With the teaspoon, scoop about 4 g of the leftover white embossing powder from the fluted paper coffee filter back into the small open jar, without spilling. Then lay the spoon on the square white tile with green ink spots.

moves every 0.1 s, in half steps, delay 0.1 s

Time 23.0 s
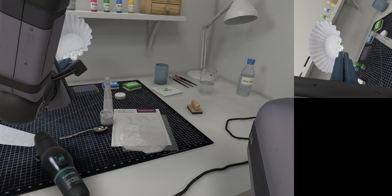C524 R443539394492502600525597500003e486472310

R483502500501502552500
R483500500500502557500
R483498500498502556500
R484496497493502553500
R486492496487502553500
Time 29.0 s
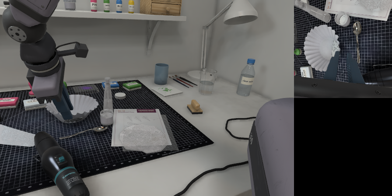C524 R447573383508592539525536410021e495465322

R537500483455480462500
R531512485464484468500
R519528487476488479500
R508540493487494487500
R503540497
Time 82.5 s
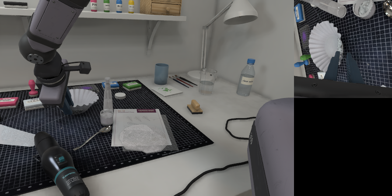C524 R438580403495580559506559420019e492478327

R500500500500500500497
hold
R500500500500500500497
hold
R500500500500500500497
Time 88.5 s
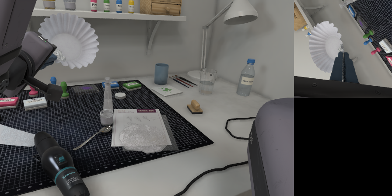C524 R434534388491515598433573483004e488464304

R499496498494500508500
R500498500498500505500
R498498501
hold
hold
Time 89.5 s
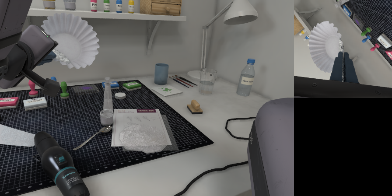C524 R434533388490518598430568480004e489462304

R502508499497498497500
R502516499493496492500
R504532501485490482500
R509548501480486473500
R511558501477484470500
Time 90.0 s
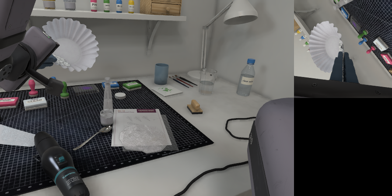C524 R435538388487527595438573471004e491460306

R510566499472484467500
R512568498471482465500
R512568498471482465500
R511566501469482466500
R509566501469482466500
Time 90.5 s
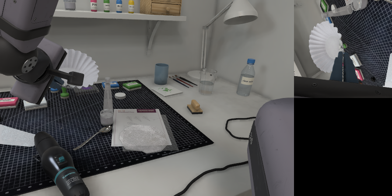C524 R438556388486554583470577444004e493459311

R507564502469482466500
R506562504470482468500
R502558506473484476500
R501552504479486482500
R501542502487490487500
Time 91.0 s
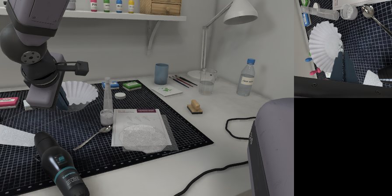C524 R440574389493577563500563423004e493466319

R502530499493496492500
R502520499
R500512500
hold
R500500500
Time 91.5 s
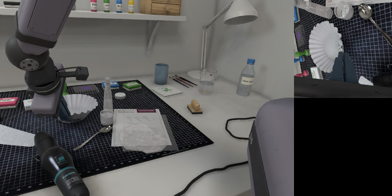C524 R440580389495580559506559420004e491470320

hold
hold
R500500500500500500517
hold
hold
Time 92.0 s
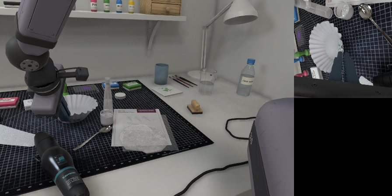C524 R440580389495580559506559420021e492470320

hold
R501498497
R501492496
R502484489499498498500
R508476480500496494500
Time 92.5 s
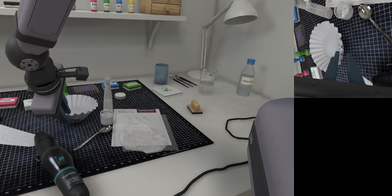C524 R440579388495580559506559420021e492468319

R514474474497490484500
R524480471494482470500
R533486474492474458500
R540490476489470451500
R545492476488466447500
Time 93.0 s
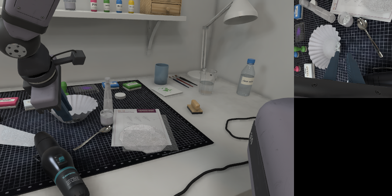C524 R446573381507583556534551421021e493464316

R545494476488466445500
R545494476488466445500
R543494477488466447500
R536502481491470455500
R528514484494478464500
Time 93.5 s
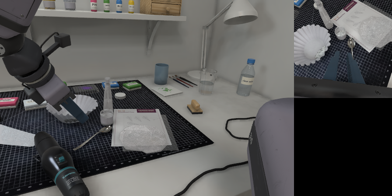C524 R458572375531579553574515435021e490467313

R517528488496486476500
R506538492498494488500
R501538496
R497528499500500500500
R497514499
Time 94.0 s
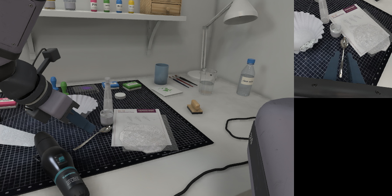C524 R461580373538575554581501442021e486475313

R499506498
hold
hold
hold
R500504500
R502512499
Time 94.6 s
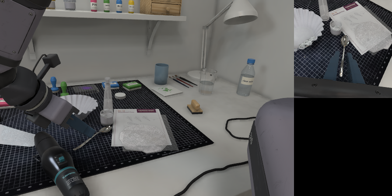C524 R461581372538575554581501442021e486475313

R502520499500498500500
R501524497
R501522497
R499516498
hold
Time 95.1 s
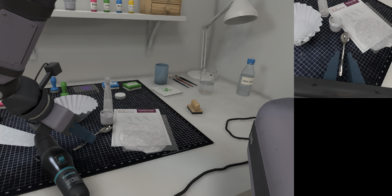C524 R461586372537575554582501442021e485479313

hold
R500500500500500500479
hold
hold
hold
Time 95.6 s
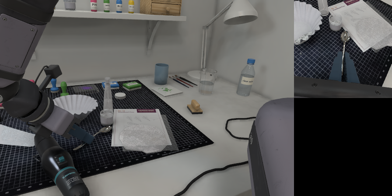C524 R461587372537575554582501442006e485479313

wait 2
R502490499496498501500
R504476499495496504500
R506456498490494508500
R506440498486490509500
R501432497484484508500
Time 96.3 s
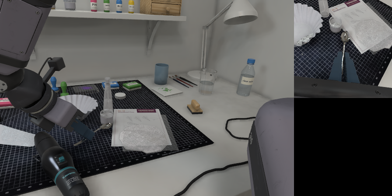C524 R462580371532579552584502446008e490466314

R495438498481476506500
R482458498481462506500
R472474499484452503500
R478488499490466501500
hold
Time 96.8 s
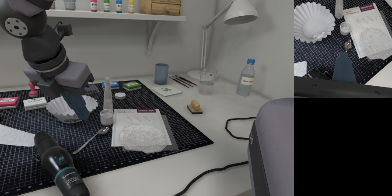C524 R459568371514588546596500472000e499453313

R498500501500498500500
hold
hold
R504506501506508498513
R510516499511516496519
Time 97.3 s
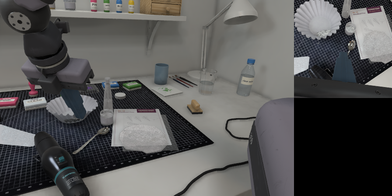C524 R458567371512588546597499477000e499453313

R516530497517528494500
R520540495521534495500
R515544495520528495500
R509544495513518495500
R505534496506508498500
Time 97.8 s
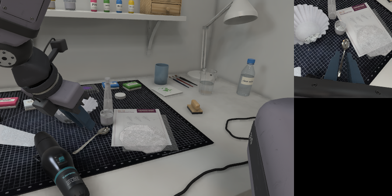C524 R462577370528579554589501454019e490466312

R501524497
hold
hold
R500500500
hold
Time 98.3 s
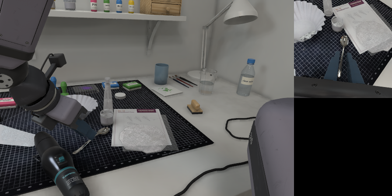C524 R462581369529579555588501452019e488468312

R500502500
R500506500
R499510498
R497518497500502500500
R497524497
R497522499
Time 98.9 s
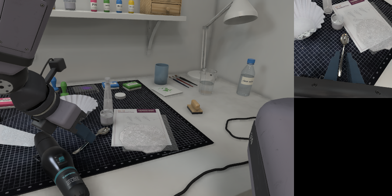C524 R462585369530579554587501451019e487471312

R497514499
hold
hold
R500500500500500500481
hold
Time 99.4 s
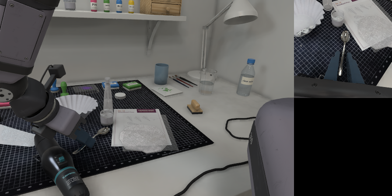C524 R461587369530579554587501451007e486473312

hold
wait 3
R502490499499500503500
R502478499495498504500
R504458499489494506500
R504444499485492505500
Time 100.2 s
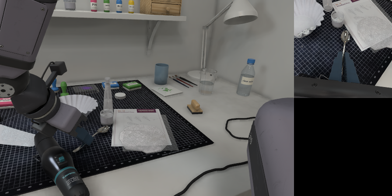C524 R462584369527580553588501452006e489466312

R502436499483486506500
R496438499481480506500
R484454501482468504500
R472470505484458503500
R462484507484448501500
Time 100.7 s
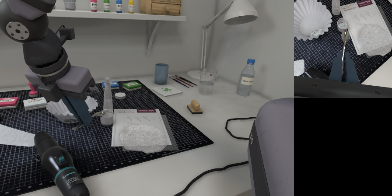C524 R460569369513589543596500473006e500451313

R458490508484444501500
R460492505486448503500
R464494506488454502500
R476496504492466501500
R485498501496478501500
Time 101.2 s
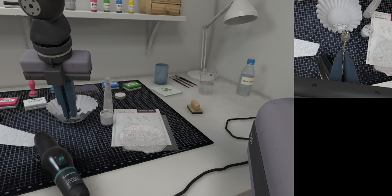C524 R450566370494594533598500518006e504450316

R492498501
hold
hold
hold
R504506501497496499500
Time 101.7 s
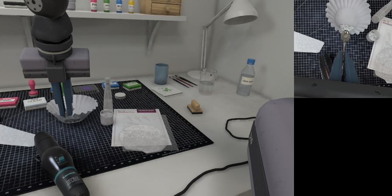C524 R448566371492595532597500525006e504450317

R507514502495492498500
R510522499490492497500
R511526494486494496500
R508528493479496494500
R504526494474498492500
